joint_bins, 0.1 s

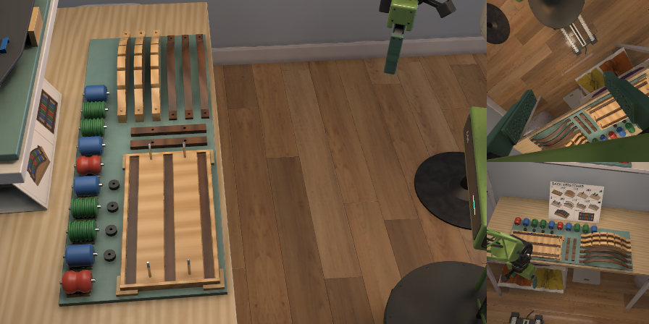R joints 8 0 147 0 33 0, 392 -45 1203, -1 0 -100, 12 99 0, 104. Torso joints 738. Base. Camera 527 1054 2001, 10 -67 -73, -99 -17 1

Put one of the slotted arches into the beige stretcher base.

128 128 128 128 128 128 255 120 128 128 128
